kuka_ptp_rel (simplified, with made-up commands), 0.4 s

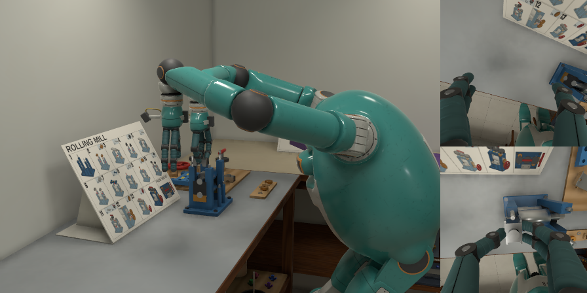R joints 130 40 -81 87 -71 93 0, 487 5 981, -1 -4 -100, -26 -97 4, 22, tips 0 -20 145, 12 19 146, -12 19 146. L joints 122 71 -73 90 -74 102 -41, 536 230 1029, 0 0 -100, 0 -100 0, 126, tips 0 75 145, 12 -74 147, -12 -74 147. Torso joints 393. Base. Camera 313 1592 1369, 7 -97 -22, -100 -7 -1

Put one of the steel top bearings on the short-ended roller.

R: PTP_REL {A1 -0.55, A2 0.31, A3 -0.08, A4 0.98, A5 -0.73, A6 -1.09, A7 0.49}
R: GRIP(6.9)
